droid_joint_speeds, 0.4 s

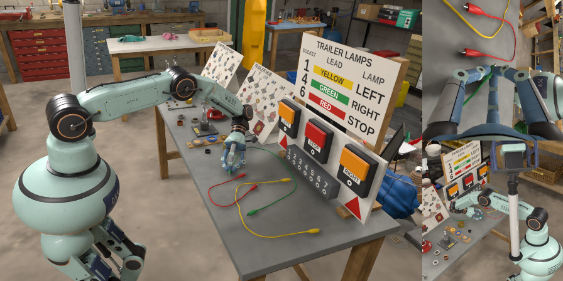R joints -32 71 52 142 -97 29, 490 154 849, -20 -80 -57, -91 -6 41, 7, tips 0 -13 147, 7 4 144, -11 8 147. Torso joints 288. Base. Camera 430 -835 1545, -2 87 -50, 100 2 1

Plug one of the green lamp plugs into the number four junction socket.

[-0.08, -0.39, 0.81, -0.63, 0.67, -0.15, 1.00, 0.000, 0.000, 0.000, 0.000, 0.000, 0.000, 0.000, 0.000, 0.000, 0.000, 0.000, 0.000, 0.000]
